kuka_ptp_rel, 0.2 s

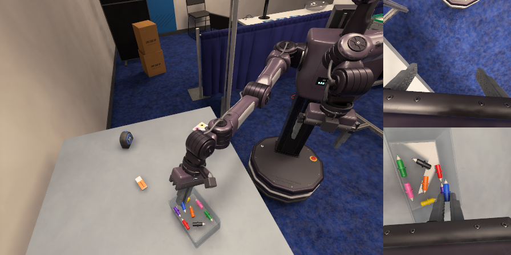R joints 77 13 5 22 13 -69 97, 805 -434 81, 48 -17 -86, 70 -52 49, 10. L joints 133 -14 -120 61 -77 56 160, 505 -85 187, 0 0 -100, 0 100 0, 110. Torso joints 589. Camera 1008 -267 653, -63 -33 -70, -39 92 -7

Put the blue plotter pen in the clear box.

R: PTP_REL {A1 -1.93, A2 -0.02, A3 1.68, A4 0.30, A5 -0.74, A6 1.81, A7 -0.63}
R: GRIP(0.0)
